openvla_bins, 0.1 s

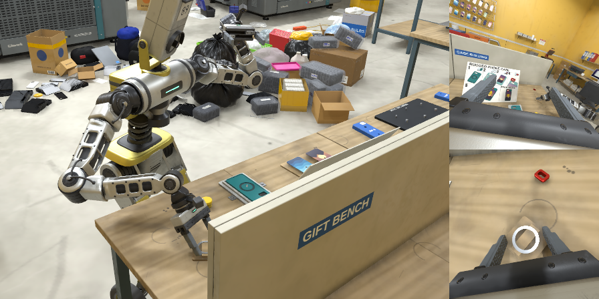R -54 276 1314, 47 88 10, -58 39 -71, 73. L 82 -389 1620, 31 54 -78, -94 7 -32, 110. Base. Camera 929, 2 -86 -50

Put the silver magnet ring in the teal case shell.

128 128 128 128 128 128 146 128 128 128 128 128 128 255 128 128 128
